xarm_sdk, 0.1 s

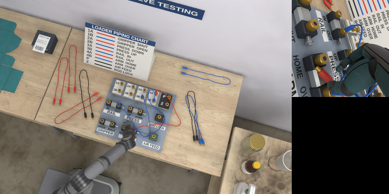R 519 -208 67, 10 -17 -98, 86 50 0, 13, tips 12 22 104, 13 57 106, 5 37 62. Base. Camera 172 -379 1957, 28 7 -96, 29 -96 2
arm.set_servo_cartesian([518.6, -207.9, 66.7, 179.9, 11.2, 120.3])
arm.set_gripper_position(133)
arm.move_thumb(12.4, 21.6, 104.4)
arm.move_index(12.8, 57.1, 105.7)
arm.move_middle(5.3, 36.6, 62.5)
base.move(0.0, 0.0, 0.0)

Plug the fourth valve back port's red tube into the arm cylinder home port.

arm.set_servo_cartesian([517.2, -203.9, 49.5, 180.0, 11.1, 120.3])
arm.set_gripper_position(130)
arm.move_thumb(12.0, 21.2, 104.4)
arm.move_index(12.7, 56.8, 105.7)
arm.move_middle(5.3, 36.6, 62.6)
base.move(-0.1, 0.1, 0.0)
